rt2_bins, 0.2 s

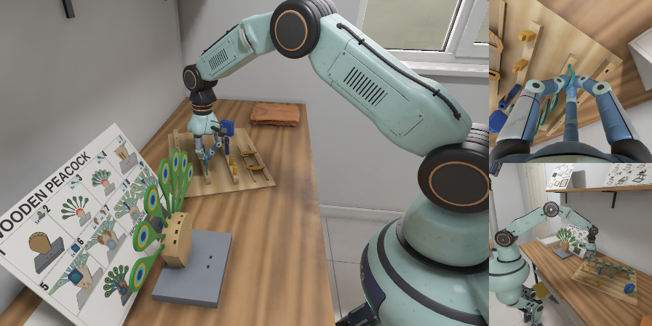R 511 -346 108, 0 0 -100, 94 34 0, 0, tips 0 -10 146, 5 4 146, -4 5 146. Base. Camera 301 469 595, 9 -85 -52, -99 -11 2

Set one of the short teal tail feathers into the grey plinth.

0 128 128 137 128 128 128 192 128 128 128 128 128 128 128 128 128 128 128 128
